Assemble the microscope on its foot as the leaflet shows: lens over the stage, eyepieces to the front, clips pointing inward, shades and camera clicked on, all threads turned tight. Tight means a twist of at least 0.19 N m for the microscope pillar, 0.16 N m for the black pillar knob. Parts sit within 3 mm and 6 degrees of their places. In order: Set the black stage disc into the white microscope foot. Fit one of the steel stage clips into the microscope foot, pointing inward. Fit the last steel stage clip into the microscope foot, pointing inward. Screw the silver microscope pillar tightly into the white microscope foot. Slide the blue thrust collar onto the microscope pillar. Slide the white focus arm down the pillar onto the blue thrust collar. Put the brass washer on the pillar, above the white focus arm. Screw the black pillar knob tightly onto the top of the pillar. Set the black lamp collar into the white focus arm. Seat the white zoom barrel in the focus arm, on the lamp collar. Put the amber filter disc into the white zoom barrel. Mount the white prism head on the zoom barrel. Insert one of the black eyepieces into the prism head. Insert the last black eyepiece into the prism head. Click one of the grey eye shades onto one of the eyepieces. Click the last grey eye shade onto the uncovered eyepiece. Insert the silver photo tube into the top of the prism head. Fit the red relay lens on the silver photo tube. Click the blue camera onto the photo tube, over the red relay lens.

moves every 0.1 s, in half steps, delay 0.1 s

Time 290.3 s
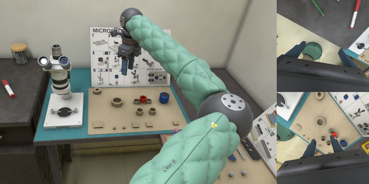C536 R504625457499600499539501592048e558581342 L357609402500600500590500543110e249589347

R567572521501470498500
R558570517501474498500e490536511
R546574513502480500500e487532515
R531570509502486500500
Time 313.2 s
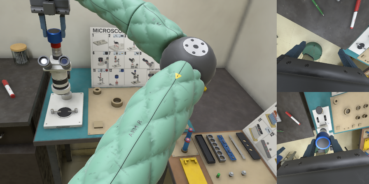C536 R439581435498600502599501516047e534555354 L357609401500600500590500543110e249589347

R501520498
R501526498
hold
R502526500
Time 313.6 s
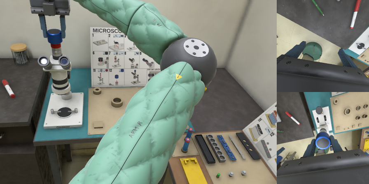C536 R439581434498600503599501516047e534555354 L357609401500600500590500543110e249589347

hold
hold
R501518498
R501512498
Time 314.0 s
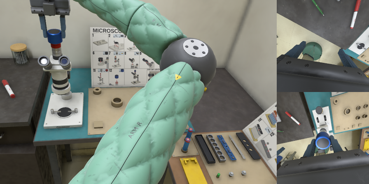C536 R439581435498600502599501516047e534555354 L357609401500600500590500543110e249589347

R501506498
R501500498
R501494496e491498504
R501488496
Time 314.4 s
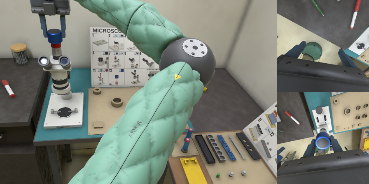C536 R439581435498600502599501516047e534554354 L357609402500600500590500543110e249590347

R503488495
hold
hold
hold
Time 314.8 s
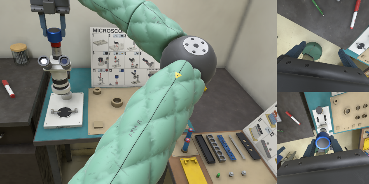C536 R439580435498600502599501516047e534554354 L357609402500600500590500543110e249589347

hold
hold
hold
R500496498
hold
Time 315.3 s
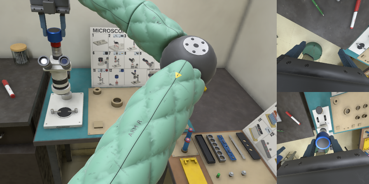C536 R438580435498600502599501516047e534554354 L357609402500600500590500543110e249589347

hold
hold
R503500495
R503504495
R501506498
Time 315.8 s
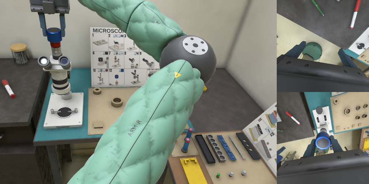C536 R438580435498600502599501516047e534554354 L357609402500600500590500543110e249589347

R501504498
hold
R501502498
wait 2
R501500498
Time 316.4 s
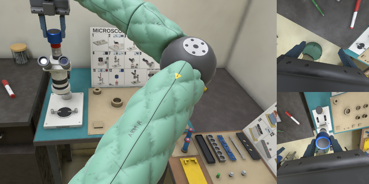C536 R438581435499600502599501516047e534554354 L357609402500600500590500543110e249589347

R501498498500500500511
hold
hold
hold
hold
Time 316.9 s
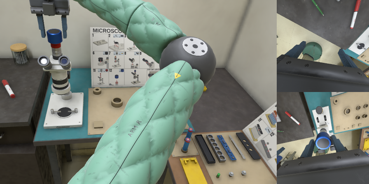C536 R438581435499600502599501516058e534554354 L357609402500600500590500543110e249589347

hold
R501486498
R503474497
R513456493
R524448488
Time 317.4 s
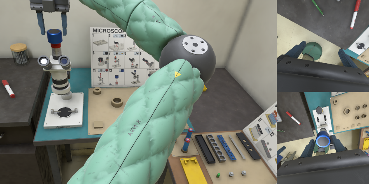C536 R439578435499600502599501516058e533553354 L357609402500600500590500543110e249589347

R528458489
R526478489500500500512e503496497
R525488492e505500497
R529488491e509504496
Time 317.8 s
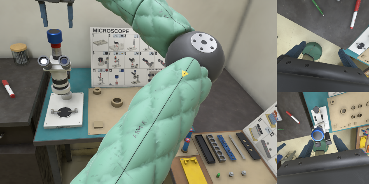C536 R445570433499600502599501516070e537550351 L357609402500600500590500543110e249589347

R548486484e524510488
R569484477e538490470
R584490473e549482455
R596498470e557498453
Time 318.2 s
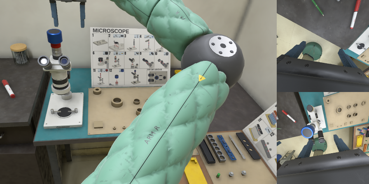C536 R458568429499600502599501516070e547547342 L357609402500600500590500543110e249589347

R596512470e556522462
R592520473e555530464
R588532474e555534462
R588536472e552536461
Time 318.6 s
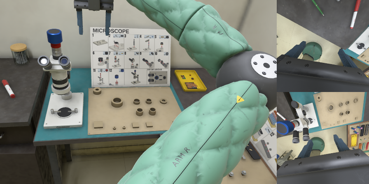C536 R479573423499600502599501516070e561552331 L357609402500600500590500543110e249589347

R580526474e543530465
R570514477
R551504481
R532500488
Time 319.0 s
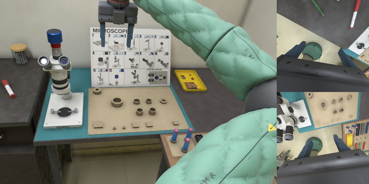C536 R494578418498600502599501516070e571557321 L357608401500600500590500543110e249589347

R513496495
hold
hold
R499496496
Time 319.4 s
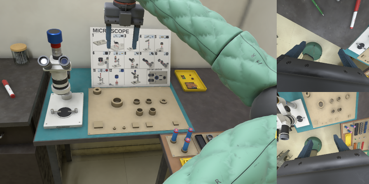C536 R496578418499600502599501516070e572557320 L357609402500600500590500543110e249589347

hold
hold
hold
R498496499
hold
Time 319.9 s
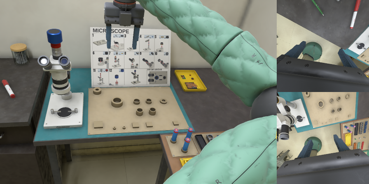C536 R496578418499600502599501516070e572557320 L357609402500600500590500543110e249589347

hold
hold
hold
hold
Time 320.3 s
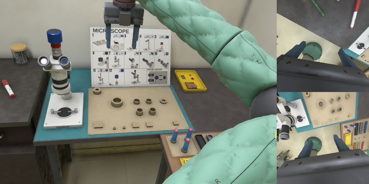C536 R496577418499600502599501516070e572557320 L357609402500600500590500543110e249589347

hold
hold
hold
hold
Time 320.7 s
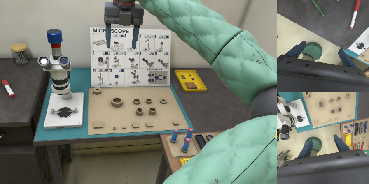C536 R496577418499600502599501516070e572557320 L357609402500600500590500543110e249589347

done
